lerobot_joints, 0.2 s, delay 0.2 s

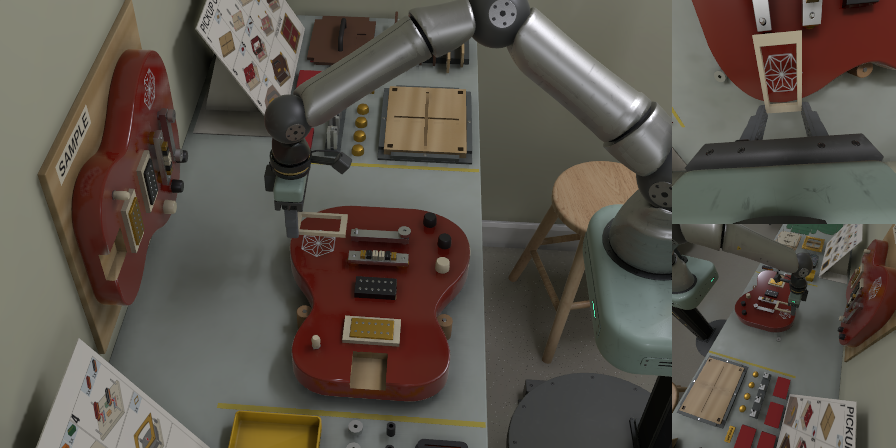R joints 26 53 46 78 -40 64 -155, 658 3 115, 1 0 -100, 0 100 0, 49. Torso joints 506. Base. Camera 461 1102 1207, 8 -70 -70, -100 -9 -2
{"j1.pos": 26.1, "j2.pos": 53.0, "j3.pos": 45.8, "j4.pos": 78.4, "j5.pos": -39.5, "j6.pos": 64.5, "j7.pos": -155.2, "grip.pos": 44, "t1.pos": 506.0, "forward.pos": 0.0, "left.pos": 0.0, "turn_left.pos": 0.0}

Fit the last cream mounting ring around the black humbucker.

{"j1.pos": 24.6, "j2.pos": 46.1, "j3.pos": 46.7, "j4.pos": 94.1, "j5.pos": -38.7, "j6.pos": 56.9, "j7.pos": -144.8, "grip.pos": 35, "t1.pos": 506.0, "forward.pos": 0.0, "left.pos": -0.2, "turn_left.pos": 0.0}
